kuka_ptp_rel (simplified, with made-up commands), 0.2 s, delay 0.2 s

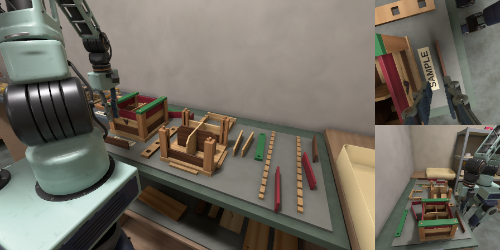R joints -56 23 -21 118 12 41 116, 362 255 156, 0 -1 -100, -100 -1 0, 23. Torso joints 417. Base. Camera -140 -348 496, 78 40 -48, 45 -90 -1

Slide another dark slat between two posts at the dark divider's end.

PTP_REL {A1 0.21, A2 2.52, A3 1.14, A4 0.06, A5 1.28, A6 -2.53, A7 -0.30}
